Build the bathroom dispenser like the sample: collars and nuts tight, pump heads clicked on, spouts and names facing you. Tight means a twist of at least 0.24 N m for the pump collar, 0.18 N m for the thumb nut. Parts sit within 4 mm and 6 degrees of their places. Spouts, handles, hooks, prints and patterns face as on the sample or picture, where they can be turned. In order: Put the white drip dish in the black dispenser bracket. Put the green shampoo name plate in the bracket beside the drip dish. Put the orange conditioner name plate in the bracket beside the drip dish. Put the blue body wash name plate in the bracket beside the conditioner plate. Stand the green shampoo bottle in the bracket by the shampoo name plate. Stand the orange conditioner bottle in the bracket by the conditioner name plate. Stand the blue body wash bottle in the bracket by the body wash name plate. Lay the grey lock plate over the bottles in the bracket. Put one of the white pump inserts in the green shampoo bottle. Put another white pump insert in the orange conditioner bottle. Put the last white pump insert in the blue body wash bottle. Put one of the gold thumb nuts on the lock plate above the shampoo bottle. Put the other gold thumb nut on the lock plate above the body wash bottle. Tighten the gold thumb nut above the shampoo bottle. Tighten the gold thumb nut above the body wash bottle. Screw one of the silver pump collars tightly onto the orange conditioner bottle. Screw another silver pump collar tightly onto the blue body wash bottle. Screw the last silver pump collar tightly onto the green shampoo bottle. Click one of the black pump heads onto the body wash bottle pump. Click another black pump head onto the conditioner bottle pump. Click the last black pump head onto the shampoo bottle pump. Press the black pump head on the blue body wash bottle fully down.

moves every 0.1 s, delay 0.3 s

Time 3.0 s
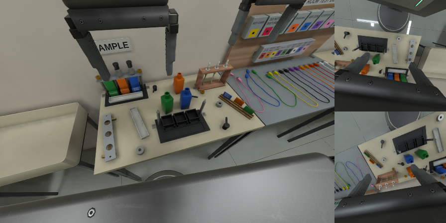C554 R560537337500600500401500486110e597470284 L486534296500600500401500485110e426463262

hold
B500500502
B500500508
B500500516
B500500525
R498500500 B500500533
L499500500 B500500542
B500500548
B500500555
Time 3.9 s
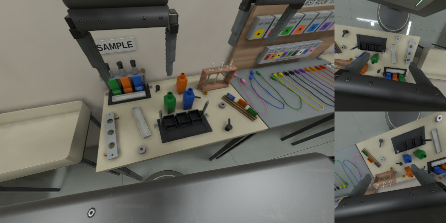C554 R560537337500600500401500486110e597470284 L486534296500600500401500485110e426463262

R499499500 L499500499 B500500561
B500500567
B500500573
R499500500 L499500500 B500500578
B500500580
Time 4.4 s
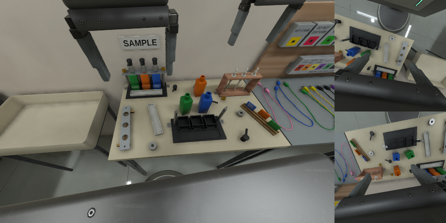C554 R560537337500600500401500486110e597470284 L486534296500600500401500485110e426463262

B500500584
B500500586
B500500588
B500500588
B500500589
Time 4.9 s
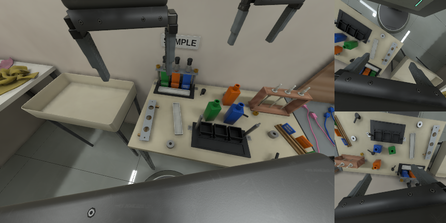C554 R560537337500600500401500486110e597470284 L485534296500600500401500485110e425463262

B500500587
B500500585
B500500583
B500500580
B500500575
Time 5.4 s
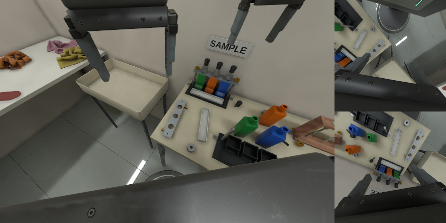C554 R560537337500600500401500486110e597470284 L485534296500600500401500485110e426463262

B500500570
B500500566
B500500558
B500500552
B500500546
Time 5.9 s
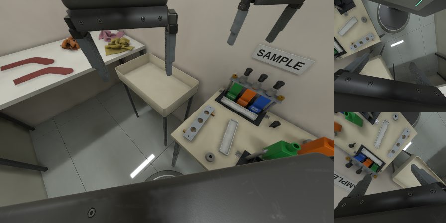C554 R560537337500600500401500486110e597470284 L485534296500600500401500485110e426463262

B500500538
R501500499 B500500529
B500500521
B500500514
R502500500 L502499500 B499500506
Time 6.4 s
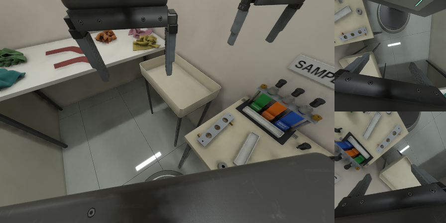C554 R560537337500600500401500486110e597470284 L485534296500600500401500485110e426463262

R501500500 B491500501
B477500499
B462500499
B450500499
B441500500
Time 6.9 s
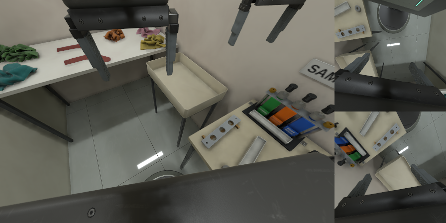C554 R560537337500600500401500486110e597470283 L486534296500600500401500485110e426463261

B437500500
B440500500
B447500500
L499501503 B456500500
L499501502 B470500500
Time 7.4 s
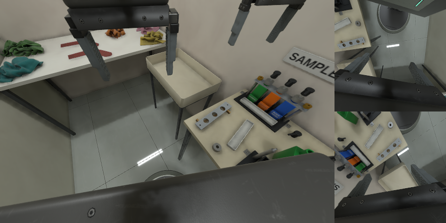C554 R560537337500600500401500486110e597470284 L486534296500600500401500485110e426463263

B484500500
B496500497
B501500490
B501500481
B500500471
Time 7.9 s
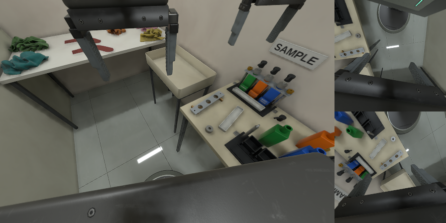C554 R560536337500600500401500486110e597470285 L486534296500600501401500485110e426463264

R502498496 B500500463
B500500455
R501500500 L501500501 B500500447
B500500440
R501500500 B500500434
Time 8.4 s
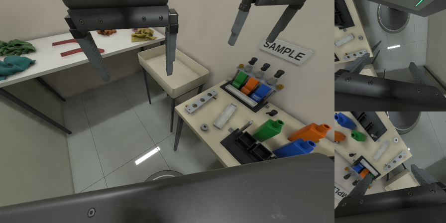C554 R560537337500600500401500486110e597470284 L486534296500600500401500485110e426463263

B500500429
B500500423
R501500499 B500500420
B500500417
L500500500 B500500413
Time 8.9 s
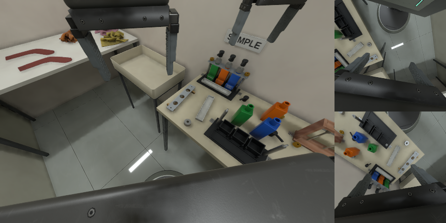C554 R561537337500600500401500486110e597470283 L486534296500600500401500485110e426463262

B500500413
B500500414
B500500414
B500500413
B500500417
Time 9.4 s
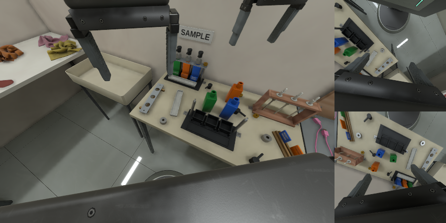C554 R561537336500600500401500486110e597470283 L486534296500600500401500485110e426463262

B500500420
B500500425
B500500430
B500500435
B500500442
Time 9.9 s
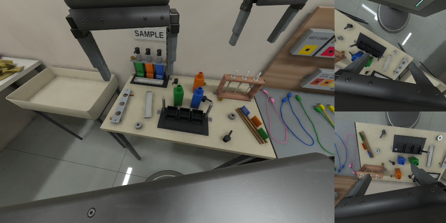C554 R561537336500600500401500486110e597470283 L486534296500600500401500485110e426463262

R499500500 B500500450
B500500458
B500500466
R498499500 L498500499 B500500474
B500500483
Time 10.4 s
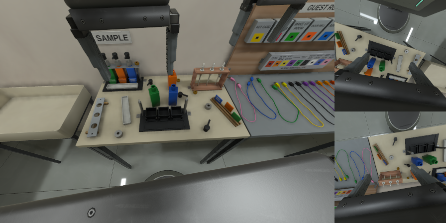C554 R561537336500600500401500486110e597470283 L486534296500600500401500485110e426463262

R498500501
hold
hold
hold
L500500500
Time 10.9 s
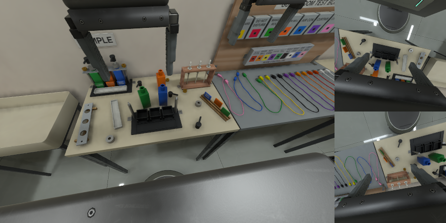C554 R560537337500600500401500486110e597470284 L486534296500600500401500485110e426463262

hold
hold
hold
R502507500500490500495 L493507505500490500497
R504515499500478500486 L485515511500479500492
R507527500500463500500 L475527519500465500500
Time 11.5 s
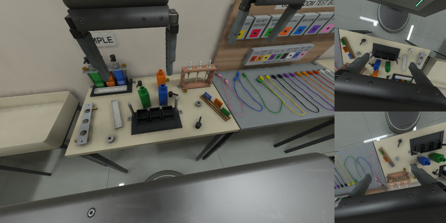C554 R560537337500600500401500486110e597470284 L486534296500600500401500485110e426463262

R508535500500452500491e523517512 L469536524500455500487
R510540500500446500500e526522515 L465542526500449500500
R510541499500444500491e526526518 L464543526500447500495
R510541499500444500500 L464543526500446500500
R510541499500444500490 L465543525500446500494
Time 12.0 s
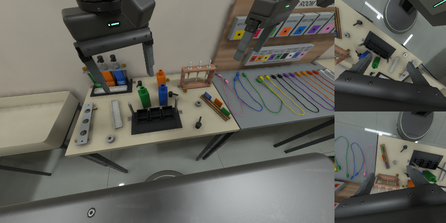C554 R563548337500600500421500439087e603474286 L476545303500600500420500441096e419468270

R510541499500443500500 L465544526500446500500e476528524
R509542499500442500491e520529518 L464545526500446501494
R509541499500443500500e519531518 L465545525501446501500
R510541499500444500491e516529516 L466544525501446500495
R510541499500444500500e512522511 L467545525501446500500
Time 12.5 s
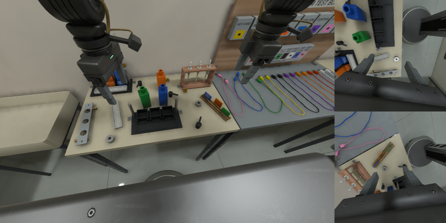C554 R568567336500600500502500400061e613485293 L459566316501600499496499400079e406481284

R509541499500443500490e514528514 L466546524500447500494
R509541499500443500500e514531515 L467548523500446500500
R510542500500443500491e512529513 L469549523500446500494
R510541499500443500500e511530512 L472550522501446501500
R509541499501443500493e512532511 L473551519500447501496
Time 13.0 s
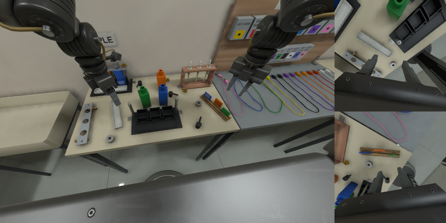C554 R572587336500600500582499442040e620498301 L443588328500600500575499434068e395496294

R508538499501447500500 L478550515501450500500
R507534499500454500500 L484546512501456500500
R505527499500467500500 L491537507501469500500
R503519499500480500500e507520504 L496525503500481500500
R501511499500490501500 L499513500
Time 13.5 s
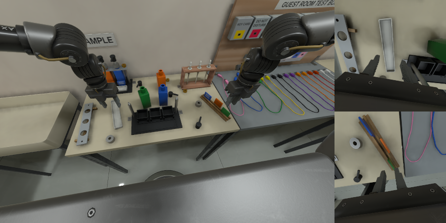C554 R576607335500600500596500529024e625513307 L431612337500600500599500514058e388516301

R501504500500496501497
L501500500
L500500499500500500500
hold
hold
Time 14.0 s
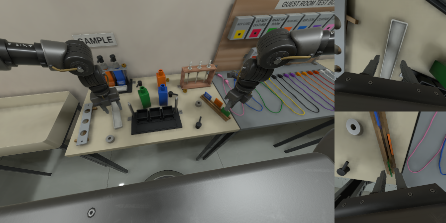C554 R578613335500600500585500553024e627521309 L429621338500600500593500536058e386525303

hold
L501506500
L501513500501500501500
L501517500
L501514500
L500508500
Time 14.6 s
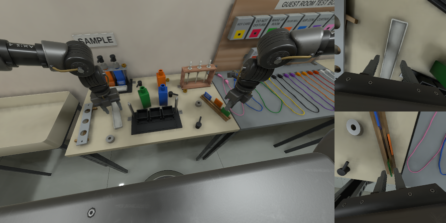C554 R578613335500600500585500552021e627521309 L429622338500600500593500536058e386525304

L500503500
hold
L500500500500500500479
hold
hold
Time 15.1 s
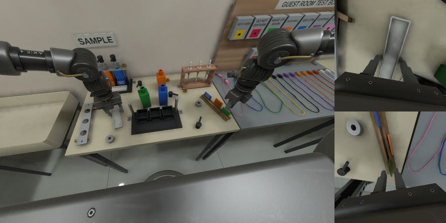C554 R578613335500600500585500552021e628521309 L429627338499600500593500537058e387529305

hold
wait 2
L500488500500498500497
L500475500500494500500
L500457500500489499500e498471489
L500446499500484499500
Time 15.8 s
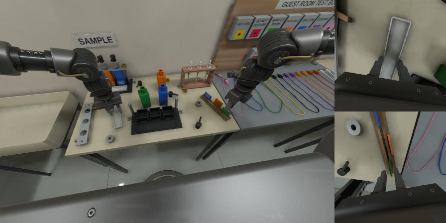C554 R578613335500600500585500552021e628521309 L429627338499600500593500537039e387529305

L501438499500481500500
L505437498500480500500
L515441495500480500500e515456486
L528450490500480500500e522459490
L543465485499480500500e529469499
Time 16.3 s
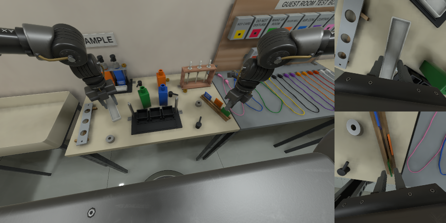C554 R578613335500600500585500552021e628521309 L429608338500600501584500553039e386516300

L553479481499481500500
R500500500 L557490480499481500500
L559494480500480500500
L560496479500480500500
L561496478500480499500e544496512
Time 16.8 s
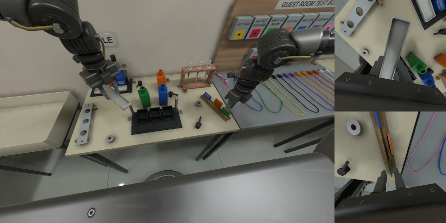C554 R578613335500600500585500552021e627521309 L444587333500600501563500578039e395501298

L560500478500480499500e546498512
L556508480500480499500e546504513
L546525484500480500500e541517518
L533543489499480499500e533530521
L517556495499480499500
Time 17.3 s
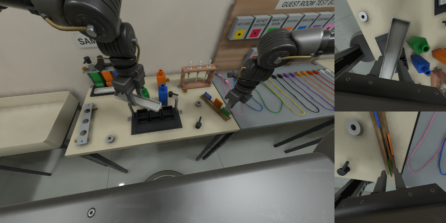C554 R578613335500600500585500552021e627521309 L472585323500600501534500594039e415499304

L506560498500480499500
L500557499500482500500
L500552499500484500500
L500540500500489500500
L500527500501493499500
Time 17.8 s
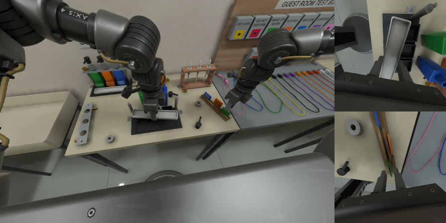C554 R578613335500600500585500552021e627521309 L486604318500600500502500600039e429513313

L499514500
hold
L500500500500500500500
hold
hold
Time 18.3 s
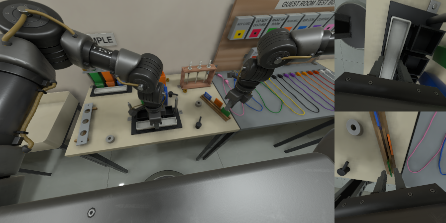C554 R578613335500600500585500552021e627521309 L486622318500600500485500599039e431527318

L499501500
L498503500
L498505500
L499506500
L500507500e502503501
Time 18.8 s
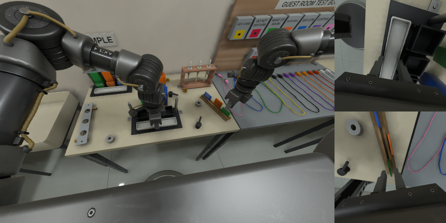C554 R578613335500600500585500552021e627521309 L486622318500600500485500599039e431527318

L500506499e503501500
hold
hold
hold
hold
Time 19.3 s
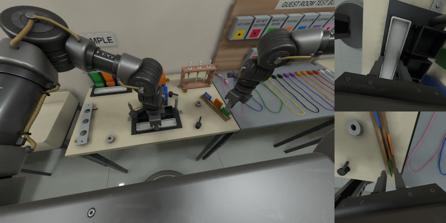C554 R578613335500600500585500552021e628521309 L486625318500600500485500599039e431529319

L500500500500500500508
hold
hold
hold
hold
hold
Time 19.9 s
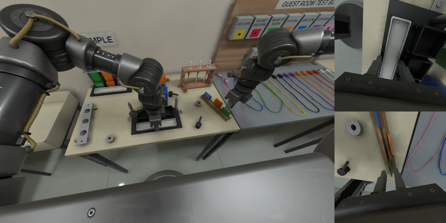C554 R578613335500600500585500552021e628520309 L486625318500600500485500599047e432528318

R500507499500501499500 L500489500
R500515498 L499476500500499500503
R500519498 L496459501500498500500
R500516499501500500479 L491450502500496500504
R500509500 L482445504500495500500
L472446506500495500500e468461481
L462453508500495500500e463459475
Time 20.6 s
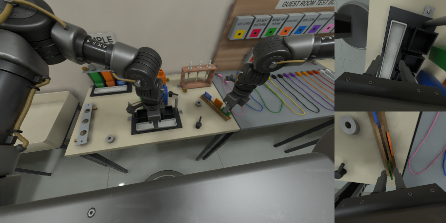C554 R578618335501600500586500552021e627523310 L485615318500600500483500599051e430523317

L456459510500495500505e461460471
L451465510499495500500e459470471
L448469511500495500500e457480474
L445474512500495500500e458486474
L442478513500495501504e463482470
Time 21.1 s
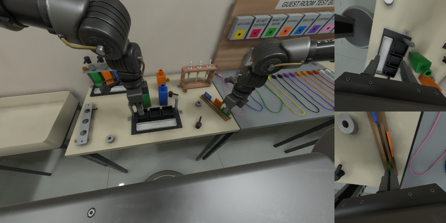C554 R578620335500600501586499552003e627524311 L470592322500600501475500597056e415504307

L442480513500495501500e467484470
L442480513500495501500e469488472
L442481513500494500500e470495475
L442483512500494500504e474496477
L446485511500495500500e483491477
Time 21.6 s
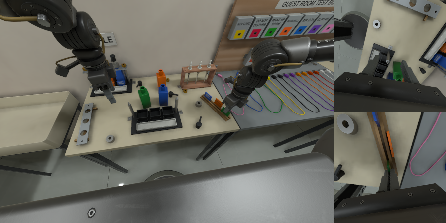C554 R578620335500600501586499552003e627525311 L443580328500600500467500594060e396495293

L453488510500496501500e490490481
L465492508500497501500e494494488
L475496506
R500500500 L487499503
hold
